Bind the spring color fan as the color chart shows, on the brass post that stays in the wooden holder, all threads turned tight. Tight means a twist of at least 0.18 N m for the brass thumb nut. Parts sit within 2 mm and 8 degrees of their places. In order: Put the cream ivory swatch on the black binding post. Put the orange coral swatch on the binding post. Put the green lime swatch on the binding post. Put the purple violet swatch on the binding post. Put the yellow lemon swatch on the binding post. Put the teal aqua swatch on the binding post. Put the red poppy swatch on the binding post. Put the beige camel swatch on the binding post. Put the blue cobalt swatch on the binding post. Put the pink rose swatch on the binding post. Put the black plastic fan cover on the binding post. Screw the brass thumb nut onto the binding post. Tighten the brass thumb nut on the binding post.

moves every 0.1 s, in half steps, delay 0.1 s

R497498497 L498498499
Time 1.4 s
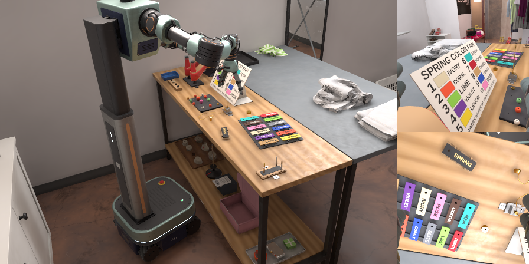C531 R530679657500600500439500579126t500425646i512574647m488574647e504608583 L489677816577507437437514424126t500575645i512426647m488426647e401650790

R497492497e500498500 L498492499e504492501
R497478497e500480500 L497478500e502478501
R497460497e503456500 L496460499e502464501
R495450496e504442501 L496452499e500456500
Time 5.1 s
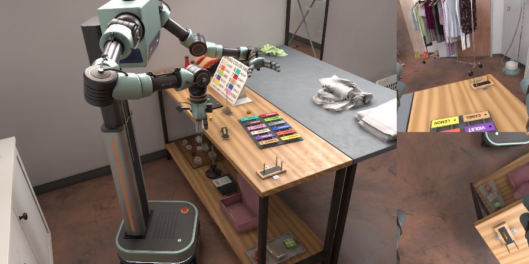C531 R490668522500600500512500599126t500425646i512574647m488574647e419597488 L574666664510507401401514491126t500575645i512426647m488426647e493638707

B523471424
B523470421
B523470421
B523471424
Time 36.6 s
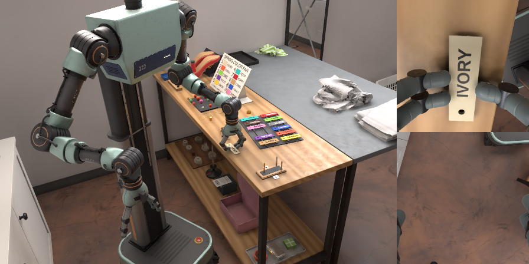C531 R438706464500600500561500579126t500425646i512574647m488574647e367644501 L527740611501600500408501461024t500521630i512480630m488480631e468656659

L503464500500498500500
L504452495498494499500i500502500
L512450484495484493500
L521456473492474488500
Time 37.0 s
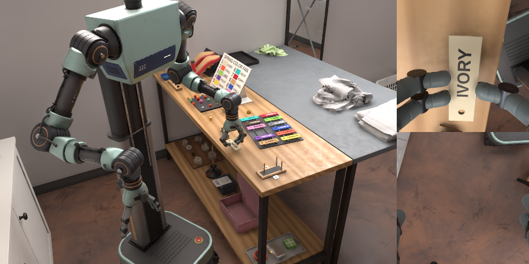C531 R438706464500600500561500579126t500425646i512574647m488574647e367644501 L527733611501600500409501459024t500521630i512480631m488480631e468655661

L523468467490468484500
L525478466489468482500
L523484464485468481500
L525488466483468483500
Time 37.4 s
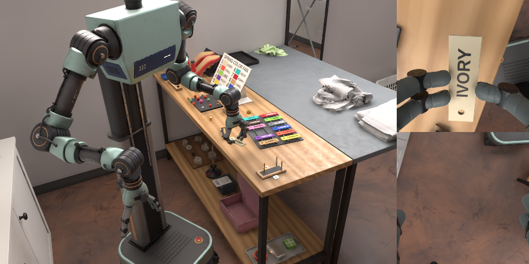C531 R438706464500600500561500579126t500425646i512574647m488574647e368644501 L533726603514599494421507439024t500521630i512480631m488480631e465656658

L523490467480468483500
L525490466479468484500
L523492467479470487500
L525492468478470489500
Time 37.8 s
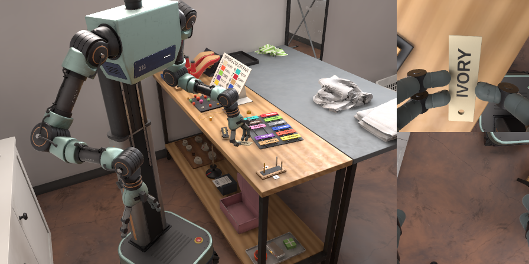C531 R438706464500600500561500579126t500425646i512574647m488574647e368644501 L537724596526596487436506423024t500521630i512480631m488480631e463657655

L526492467480470496500t500496498m500504498
L527492465485470503500
L526492464486470507500
L525492466488470508500
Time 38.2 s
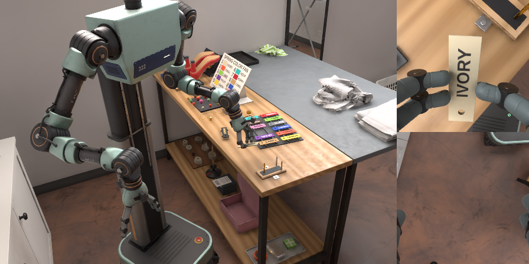C531 R438706464500600500561500579126t500425646i512574647m488574647e367644501 L544722588532593480457496410024t500521630i512480631m488480631e464659648

L526492467486472507500
L526490467488472508500
L526490467494470513500
L527490465499470520500
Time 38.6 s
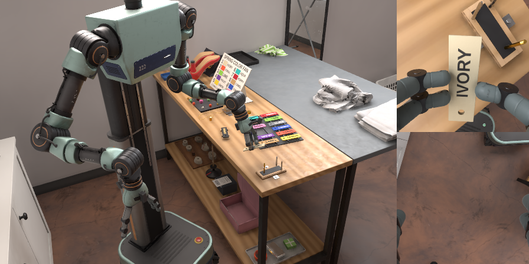C531 R438706464500600500561500579126t500425646i512574647m488574647e367644501 L549721581532593479475487404024t500521630i512480631m488480631e468661643

L529490464503468524500
L529492464505468525500
L529492464506468524500
L527492465507470522500
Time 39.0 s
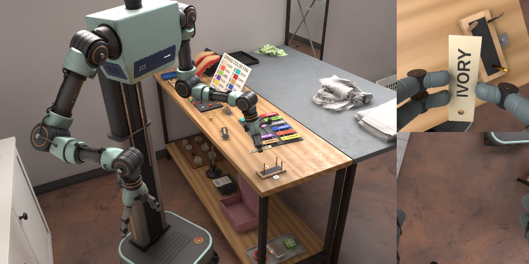C531 R438706464500600500561500579126t500425646i512574647m488574647e367644501 L555720573519597487502486401024t500521630i512480631m488480631e483662628

L527494465509468521500
L527498465510468522500
L526504467510468519500
L525512468510472516500
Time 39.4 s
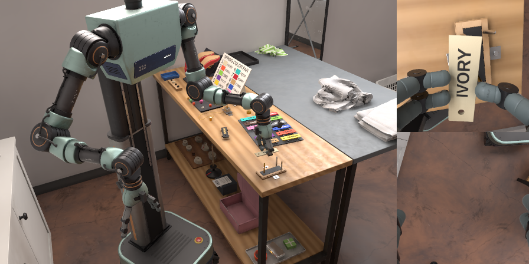C531 R438706464500600500561500579126t500425646i512574647m488574647e367644501 L561719566505600496526495404024t500521630i512480631m488480631e496659615

L517524478508480509500
L508530491503490503500
L500522500
hold
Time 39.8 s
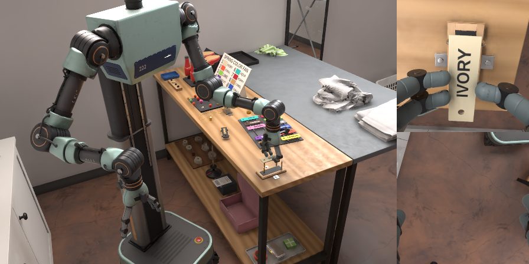C531 R438706464500600500561500579126t500425646i512574647m488574647e367644501 L564724561499600501538502408024t500521630i512480631m488480631e502656610

hold
L500498503
hold
L502502501
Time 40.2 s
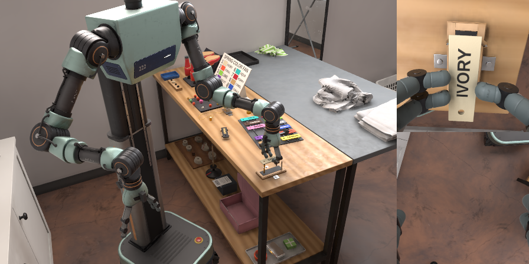C531 R438706464500600500561500579126t500425646i512574647m488574647e367644501 L564725562500600501538501408024t500521630i512480631m488480631e502656610

L501504498498500499500
L500506500
L499506502
L500506503
